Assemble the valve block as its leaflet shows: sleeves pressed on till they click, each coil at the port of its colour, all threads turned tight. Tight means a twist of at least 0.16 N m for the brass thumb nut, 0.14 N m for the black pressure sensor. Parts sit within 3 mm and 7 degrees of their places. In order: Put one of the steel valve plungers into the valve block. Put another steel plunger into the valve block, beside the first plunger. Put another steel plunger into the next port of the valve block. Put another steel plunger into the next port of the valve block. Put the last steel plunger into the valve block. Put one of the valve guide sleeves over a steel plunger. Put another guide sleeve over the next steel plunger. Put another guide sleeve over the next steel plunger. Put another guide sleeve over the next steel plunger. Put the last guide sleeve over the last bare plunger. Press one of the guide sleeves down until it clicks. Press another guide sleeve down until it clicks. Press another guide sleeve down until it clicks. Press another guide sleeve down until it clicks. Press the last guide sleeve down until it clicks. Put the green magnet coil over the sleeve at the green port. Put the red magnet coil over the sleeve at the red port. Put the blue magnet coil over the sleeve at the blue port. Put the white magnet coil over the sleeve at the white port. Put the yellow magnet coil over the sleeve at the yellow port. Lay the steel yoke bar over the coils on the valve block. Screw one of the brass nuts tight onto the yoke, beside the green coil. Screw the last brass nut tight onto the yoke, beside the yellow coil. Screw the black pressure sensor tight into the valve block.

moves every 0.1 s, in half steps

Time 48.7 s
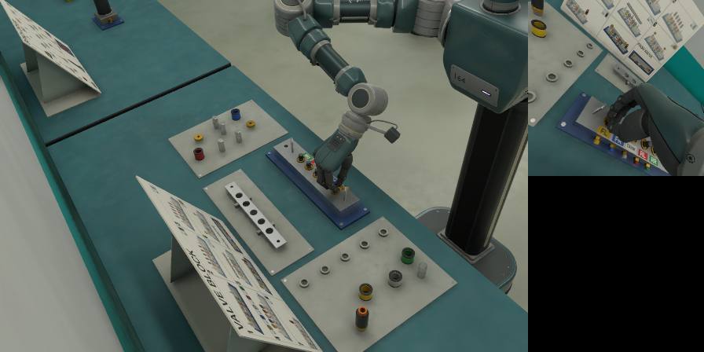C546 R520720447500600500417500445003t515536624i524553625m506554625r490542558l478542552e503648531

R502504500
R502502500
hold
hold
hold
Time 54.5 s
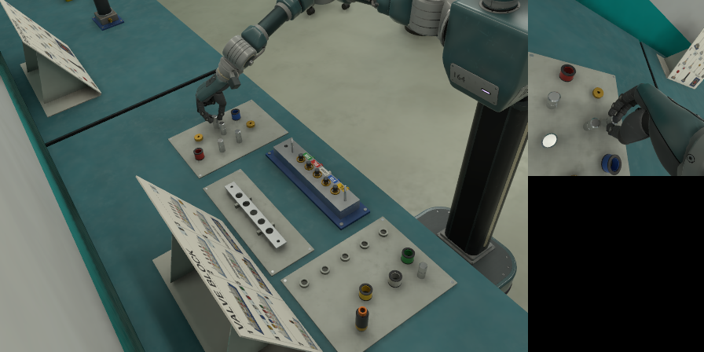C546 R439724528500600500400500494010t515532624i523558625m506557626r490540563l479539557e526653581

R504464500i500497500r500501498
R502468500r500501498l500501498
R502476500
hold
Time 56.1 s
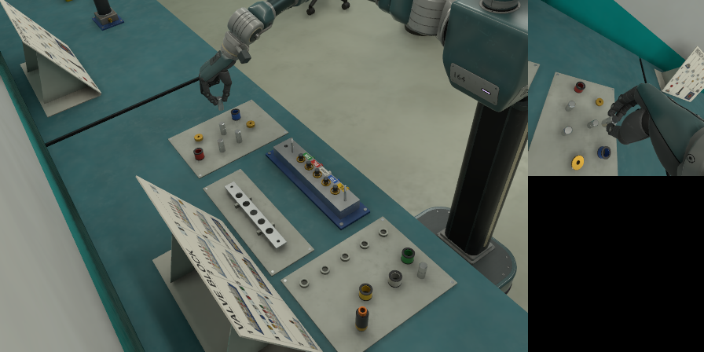C546 R448703521500600500401500483010t515532624i524558626m506557626r490541560l479540554e530651585

R581474435502482500500t500507498r499501499
R583486431500484500500i499496499l500501499
R585494431500484498500t500508498r500501498
R585496431500482498500t500507498m500496498l500501498
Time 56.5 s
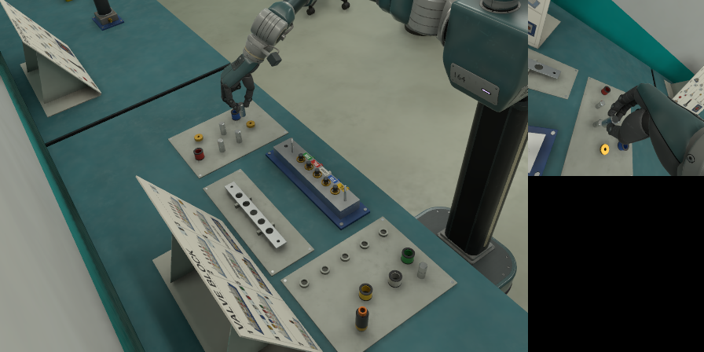C546 R465700506500600501404500471010t515533624i524558626m506557626r490542558l478541553e531651586

R585498431500482498500
R585500431500482500500e488492488
R585500431500482500500e484490482
R583500429500482500500e478490478
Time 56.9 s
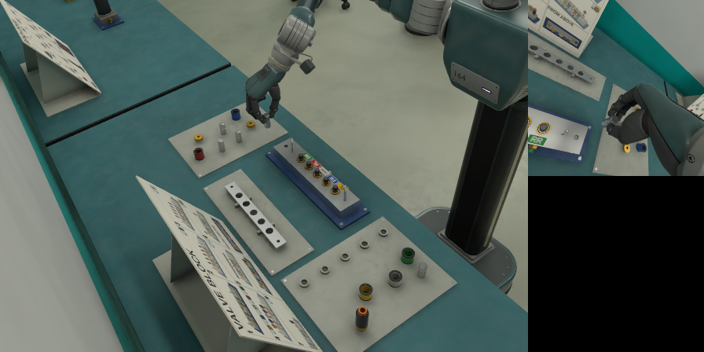C546 R482700492499600501409500459010t515532624i523558626m506557626r490542558l478541552e528650583

R583502431500482498500i500497499m500497499e474492474
R581504433500482498500
R573514441500484500500
R558526453498488500500t500506498
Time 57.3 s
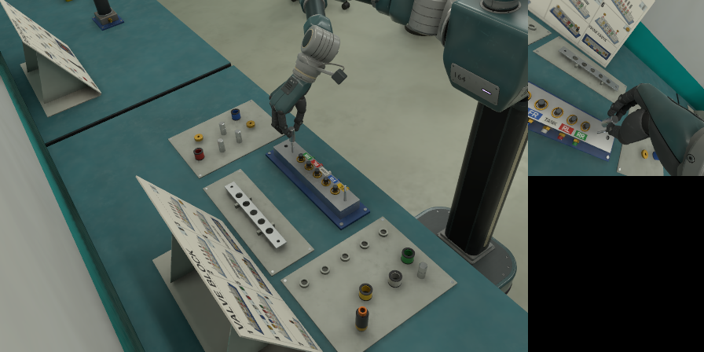C546 R497703479499600501415500448010t515532624i524558626m506557626r490542558l478541552e521648576

R536534472498492498500t500505499
R516532488500494498500r500500501l500499501
R506522498
R502512500i499498499
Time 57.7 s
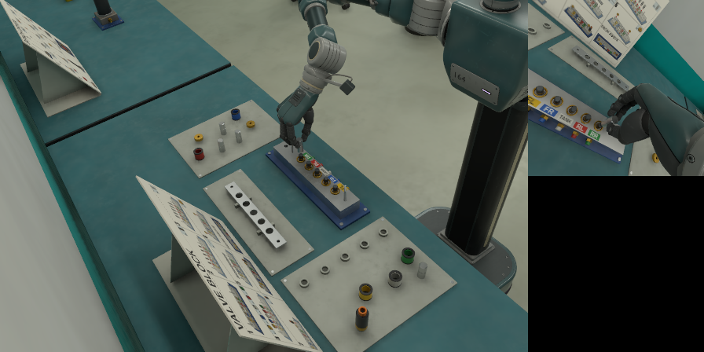C546 R500708476500600500416501445010t515532625i524558626m506557626r490542559l478541553e519650573

hold
R502500500
hold
hold
R502506500
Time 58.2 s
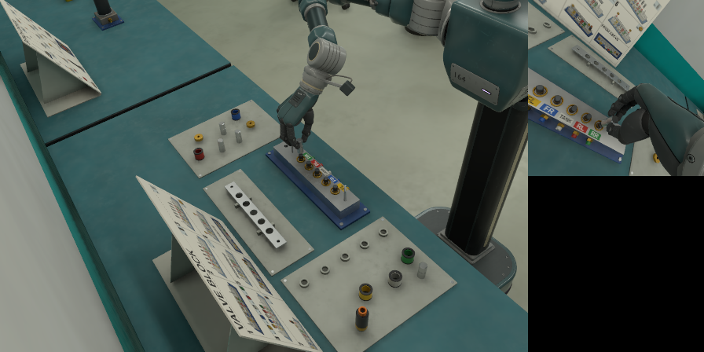C546 R500709477500600500416501445010t515532625i524558626m506557626r490542559l478541553e519650573

R502514500
R502516500
R504514498
R504516498
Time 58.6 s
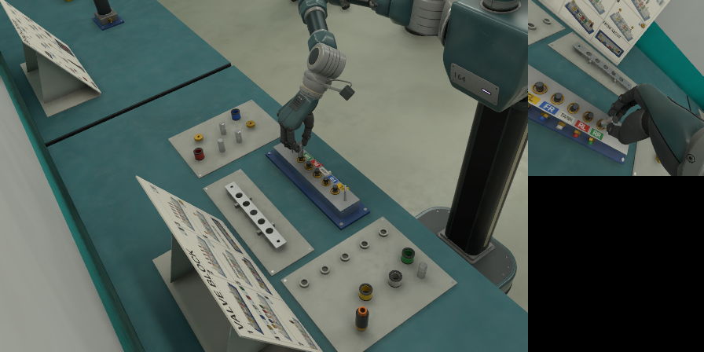C546 R500713477501600500416501445010t515532625i524558626m506557626r490542559l478541553e519651572

R502516498
R502514500
R504512500500500502500
R504510500
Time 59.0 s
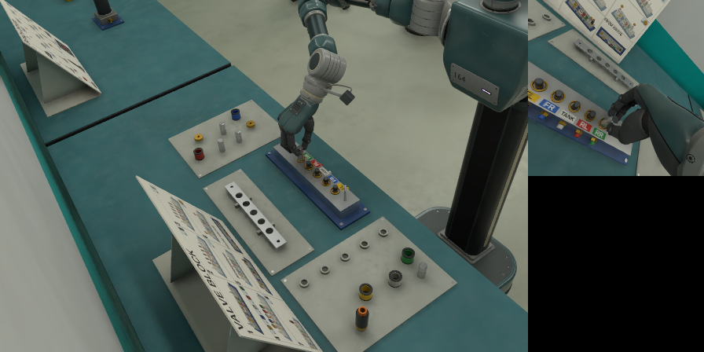C546 R500716477500600500416500445010t515532625i524558626m506557626r490542559l478541553e519652572

R504506498
hold
R504502500
hold
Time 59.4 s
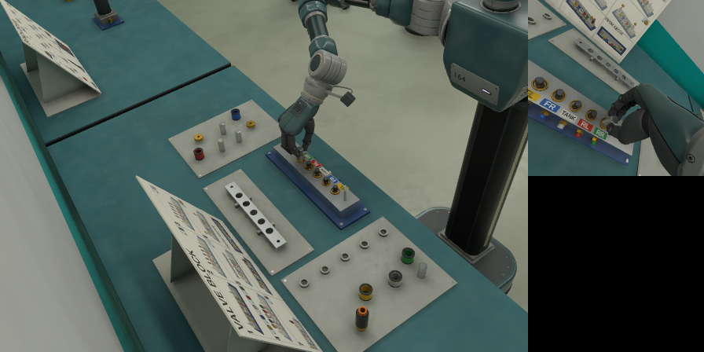C546 R500716477500600500416500445010t515532625i524558625m506557626r490542559l478541553e519652572

hold
Rt500507498l501500501
Ri499497499l501500500
Rt500506498
R502500498t500502500i500499500m500499500l499500500
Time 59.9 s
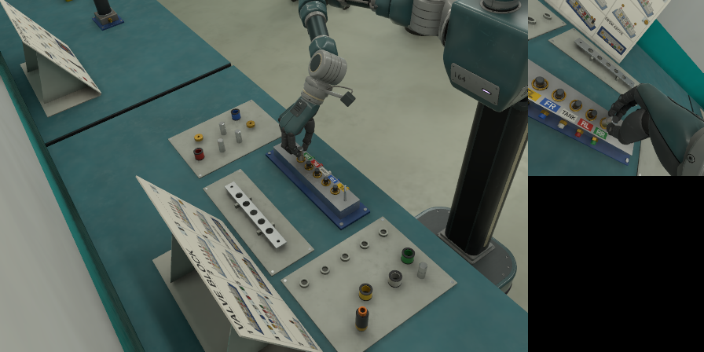C546 R500716477500600500416500445010t515532624i523558625m506557626r490542559l479540553e519653572

R502498498t500499500i500501500m500501500
Rt500499500i500502500m500502500
R502496500t500498500i500502500m500502500
R502482500t500497500i500503500m500503500
